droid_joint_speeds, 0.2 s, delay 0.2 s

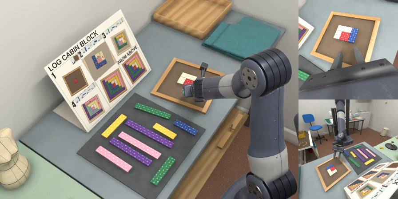R joints 21 27 108 -71 18 -93, 491 -235 61, 45 -48 -75, -70 -71 4, 37. Torso joints 398. Base. Camera 9 586 1083, 43 -49 -75, -76 -64 -2

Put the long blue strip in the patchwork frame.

[0.02, -0.21, 0.32, -0.54, -0.45, 0.04, 0.66, 0.000, 0.000, 0.000, 0.00]
